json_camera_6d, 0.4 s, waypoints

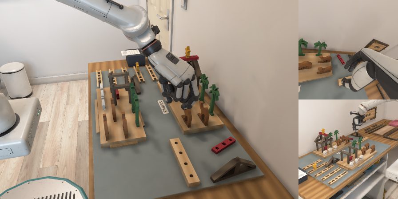R 97 3 803, 4 81 59, 90 23 -37, 37, tips 22 37 177, 34 95 178, 9 95 178, -14 57 94, -30 56 85. Base. Camera 630, -1 -84 -54
{"arm": {"position": [0.097, 0.003, 0.803], "rotation": [0.438, -0.541, 0.718, 0.898, 0.229, -0.375], "gripper": 0.037, "thumb": [0.022, 0.037, 0.177], "index": [0.034, 0.095, 0.178], "middle": [0.009, 0.095, 0.178], "ring": [-0.014, 0.057, 0.094], "little": [-0.030, 0.056, 0.085]}, "base": [0.000, 0.000, 0.000]}

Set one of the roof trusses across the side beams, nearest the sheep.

{"arm": {"position": [0.206, 0.077, 0.727], "rotation": [0.788, -0.424, 0.447, 0.608, 0.421, -0.673], "gripper": 0.036, "thumb": [0.022, 0.037, 0.177], "index": [0.034, 0.095, 0.178], "middle": [0.009, 0.095, 0.178], "ring": [-0.014, 0.057, 0.093], "little": [-0.030, 0.056, 0.085]}, "base": [0.000, 0.000, 0.000]}
